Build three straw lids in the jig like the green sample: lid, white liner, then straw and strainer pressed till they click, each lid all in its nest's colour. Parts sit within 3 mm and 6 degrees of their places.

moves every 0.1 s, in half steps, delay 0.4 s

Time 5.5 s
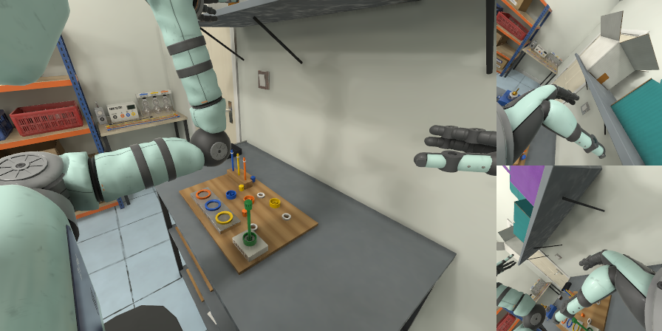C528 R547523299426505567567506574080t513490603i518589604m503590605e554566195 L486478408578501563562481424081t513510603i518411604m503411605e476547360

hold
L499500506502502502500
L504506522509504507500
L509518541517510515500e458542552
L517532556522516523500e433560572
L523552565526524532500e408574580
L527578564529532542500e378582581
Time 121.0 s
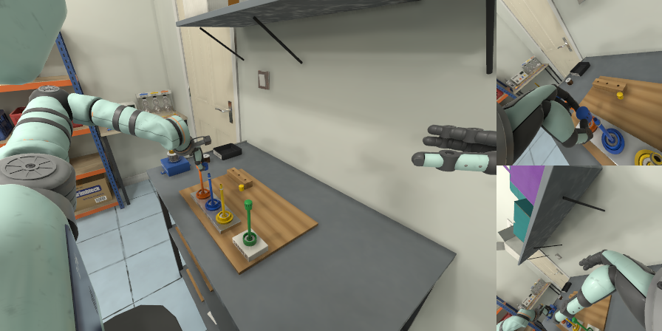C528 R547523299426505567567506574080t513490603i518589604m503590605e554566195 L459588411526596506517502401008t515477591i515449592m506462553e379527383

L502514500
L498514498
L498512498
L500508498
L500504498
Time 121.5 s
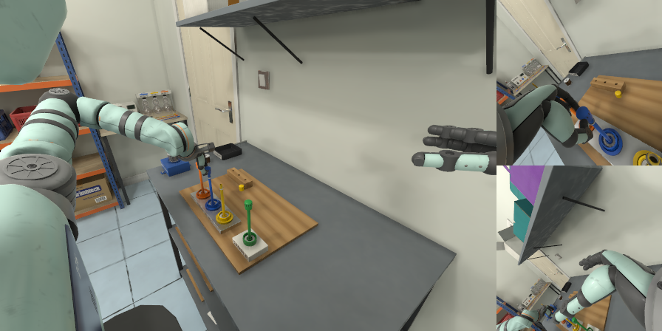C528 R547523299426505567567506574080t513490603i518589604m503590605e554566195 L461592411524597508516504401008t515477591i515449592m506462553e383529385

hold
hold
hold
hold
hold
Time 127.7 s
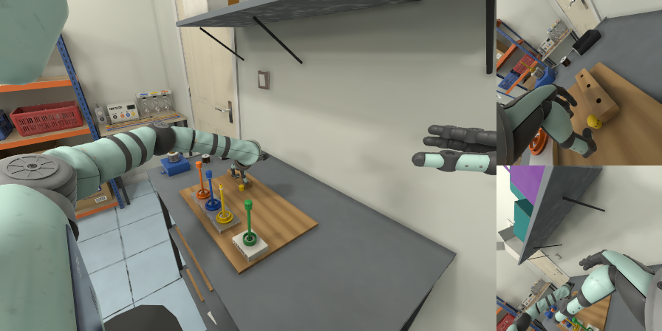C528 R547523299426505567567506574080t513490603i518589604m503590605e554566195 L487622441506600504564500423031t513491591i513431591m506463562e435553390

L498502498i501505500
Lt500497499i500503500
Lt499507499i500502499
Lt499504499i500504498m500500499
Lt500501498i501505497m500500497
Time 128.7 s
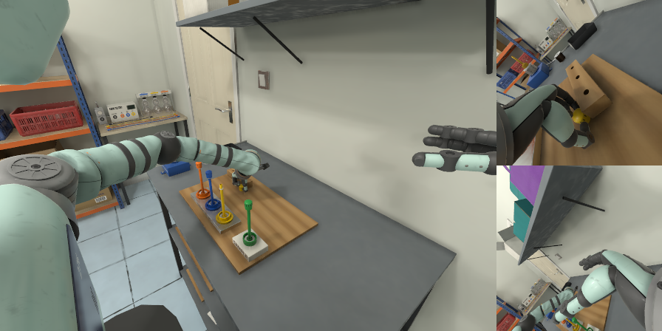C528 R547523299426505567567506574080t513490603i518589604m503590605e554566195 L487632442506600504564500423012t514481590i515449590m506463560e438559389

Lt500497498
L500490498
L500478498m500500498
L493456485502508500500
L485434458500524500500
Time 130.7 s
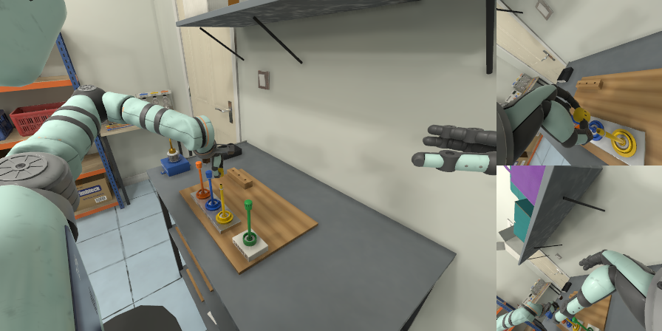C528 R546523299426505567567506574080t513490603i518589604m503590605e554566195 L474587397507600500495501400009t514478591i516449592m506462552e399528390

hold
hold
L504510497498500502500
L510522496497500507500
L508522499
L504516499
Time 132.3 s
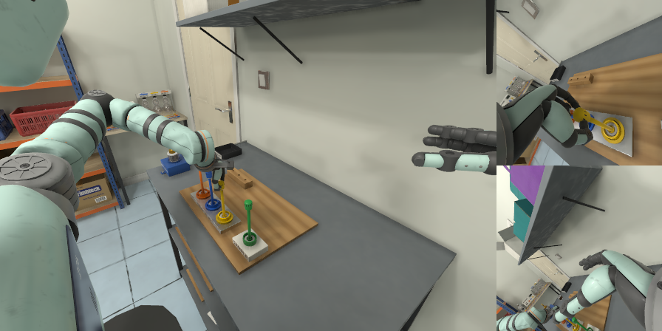C528 R547523299426505567567506574080t513490603i518589604m503590605e554566195 L475596393504600498490498401009t514478591i516449592m506462552e401532392

L498496498t500501500i500499500
L498496498t500502500i501498500
Lt499503499i500498499
Lt500503499i500498499
L498496498t499508500i498490499m500501504
L498490498t499506500m500502506
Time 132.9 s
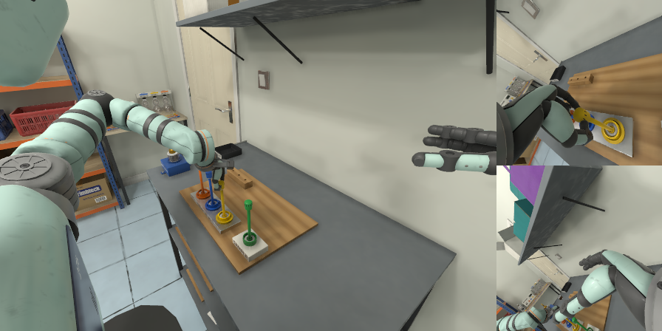C528 R547523299426505567567506574080t513490603i518589604m503590605e554566195 L475596393504600498490498401011t514478592i515448593m506462552e401532392

L497476494t500503500m500501507
L498464488m499500505
L498472474502500500500t501499500m499500504
L496488462504500499500
L496496474
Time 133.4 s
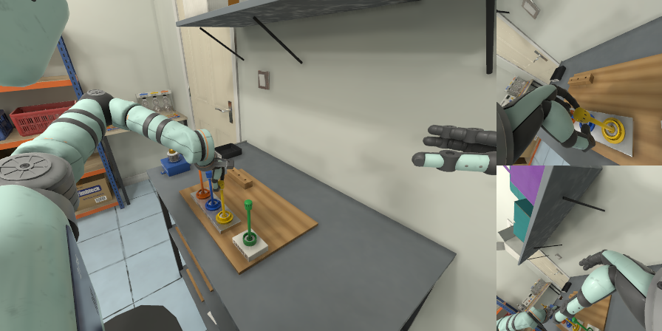C528 R547523299426505567567506574080t513490603i518589604m503590605e554566195 L475595393504600498490498401022t513486591i514439592m506463556e401531391

L498498490
hold
hold
L498502498
L498506498
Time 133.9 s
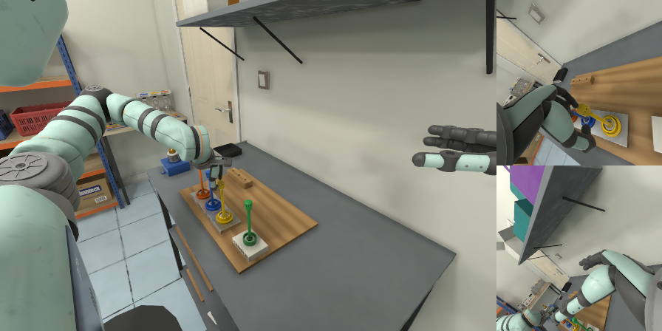C528 R547523299426505567567506574080t513490603i518589604m503590605e554566195 L474590387504600500490500401023t513486591i514437592m505464562e402529391

L498510500
L498512500500500502500
L498512500
L498512502i499498501
L498514502i499497502
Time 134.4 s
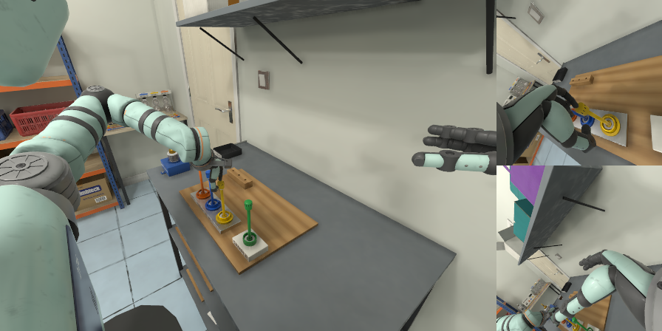C528 R547523299426505567567506574080t513490603i518589604m503590605e554566195 L474591387504600499490500401023t514486591i514437592m505464562e403529391

L498516502i499496504
hold
Li499495505
Li498495506
Li498494506
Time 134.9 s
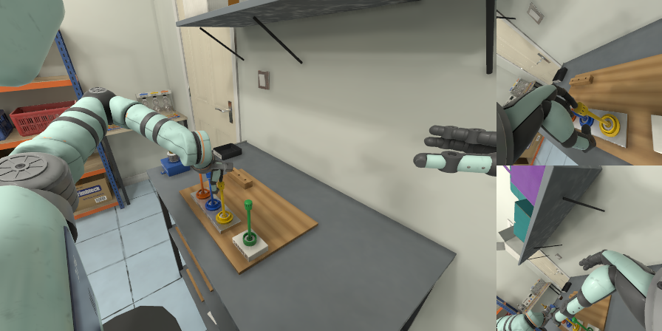C528 R547523299426505567567506574080t513490603i518589604m503590605e554566195 L475593387504600501490501401022t514485591i514439588m505464562e404530392

Li498493507
L496508499
L493494497i498492507
L493480497i498492506
L496472499
L498472500i500499500
L498482498i501504497
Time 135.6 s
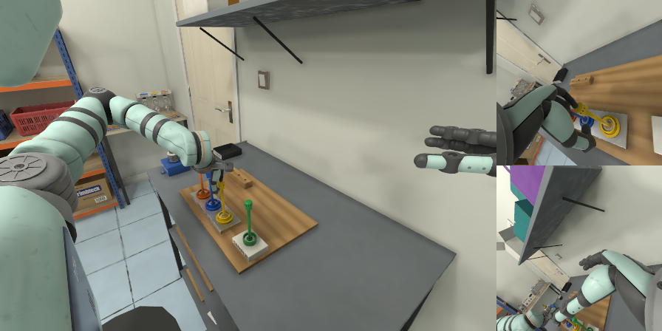C528 R547523299426505567567506574080t513490603i518589604m503590605e554566195 L475592387504600501490502401022t514485591i514438590m505464562e404530392

Li501505496
Li501504497
hold
hold
hold
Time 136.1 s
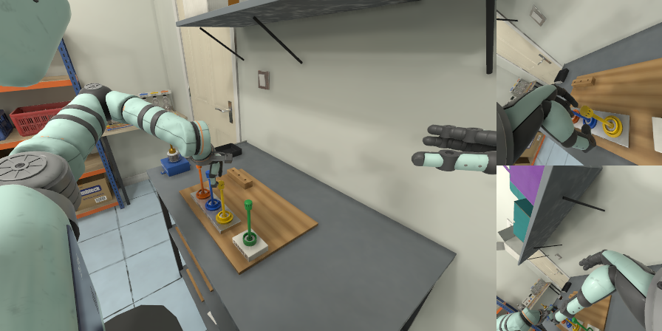C528 R547523299426505567567506574080t513490603i518589604m503590605e554566195 L474587387504600500490500401025t514486591i512432595m505464562e402527391

hold
hold
L488482512t499505500i499495500
L478462526t499510505i499489506
L469442533t499511506
L465428536i500493505
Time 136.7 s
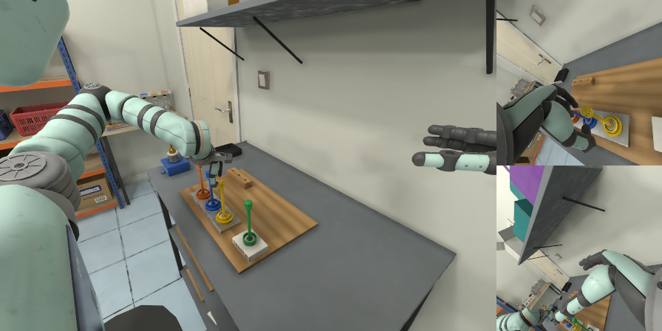C528 R547523299426505567567506574080t513490603i518589604m503590605e554566195 L474587387503600499490500401023t514485591i513436592m505464562e402527391

L469432533
L476444528t500501501
L483464521
L486480514
L491490508
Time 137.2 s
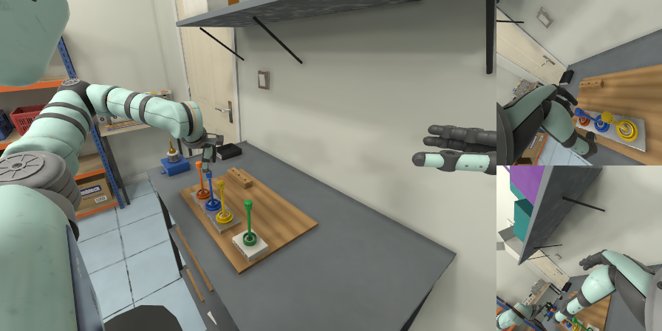C528 R547523299426505567567506574080t513490603i518589604m503590605e554566195 L469576394504600499490500401039t513496596i512425598m505464562e392524387

hold
hold
hold
hold
hold
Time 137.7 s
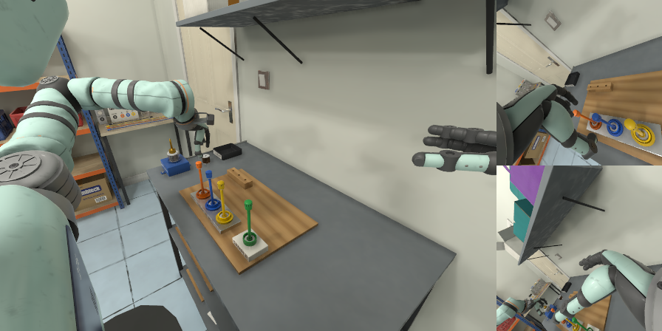C528 R547523299426505567567506574080t513490603i518589604m503590605e554566195 L464568400504600499490500401040t513497597i513424599m505464562e385522384

hold
hold
hold
hold
hold
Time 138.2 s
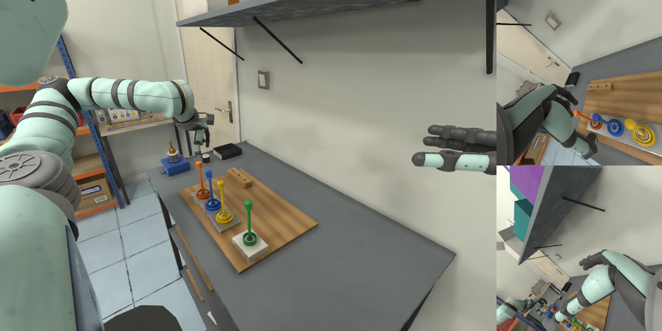C528 R547523299426505567567506574080t513490603i518589604m503590605e554566195 L464568400504600499490500401040t513497597i513424599m505464562e385522384

hold
hold
hold
hold
hold
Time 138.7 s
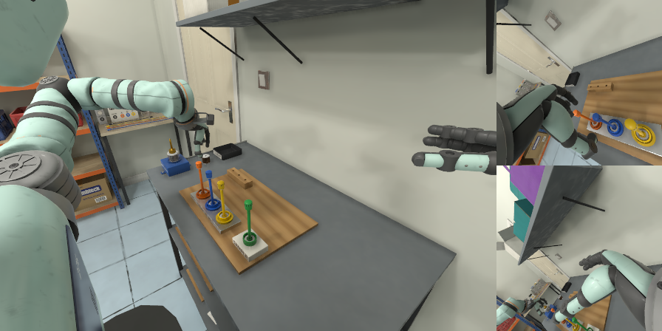C528 R547523299426505567567506574080t513490603i518589604m503590605e554566195 L464568400504600499490500401040t513497597i513424599m505464562e385522384

done
